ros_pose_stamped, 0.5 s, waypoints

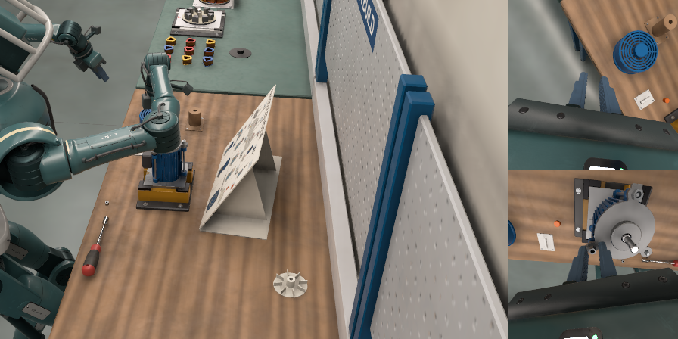R 464 14 188, -1 0 -100, -22 -98 0, 18. L 428 403 185, 48 15 -87, 30 -95 0, 20. Base. Camera -164 -1517 1211, 44 69 -57, 86 -50 6
right_pose: {position: {x: 0.4636, y: 0.0137, z: 0.1885}, orientation: {x: 0.994, y: -0.109, z: -0.003, w: 0.001}}
right_gripper: {position: 0.0180}
left_pose: {position: {x: 0.4284, y: 0.4025, z: 0.1847}, orientation: {x: -0.955, y: -0.145, z: -0.256, w: 0.040}}
left_gripper: {position: 0.0200}
base: {forward: 0.0000, left: 0.0000, turn_left: 0.000}

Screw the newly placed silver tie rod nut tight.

right_pose: {position: {x: 0.4638, y: 0.0146, z: 0.1890}, orientation: {x: 0.907, y: 0.421, z: -0.002, w: 0.003}}
left_pose: {position: {x: 0.4280, y: 0.4029, z: 0.1852}, orientation: {x: -0.955, y: -0.145, z: -0.256, w: 0.040}}
base: {forward: 0.0000, left: 0.0001, turn_left: 0.000}
